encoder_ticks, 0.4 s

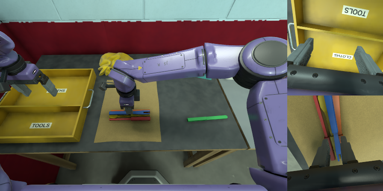R joints 111 7 70 97 85 85 -32, 414 61 65, 0 0 -100, 100 1 0, 27. L joints 154 -14 -36 111 49 -68 -28, 432 398 158, 0 0 -100, 0 100 0, 94. Torso joints 662. Base. Head 0 54. Camera 123 1 568, 58 0 -81, 0 -100 0
3307,2128,2844,3147,3014,3012,1681,27,3801,1889,1644,3316,2609,1275,1731,94,662,0,0,2048,2048,2668

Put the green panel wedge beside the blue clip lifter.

3351,2333,2796,3332,2986,2989,1647,27,3802,1888,1644,3316,2609,1275,1731,94,662,0,0,2048,2046,2667
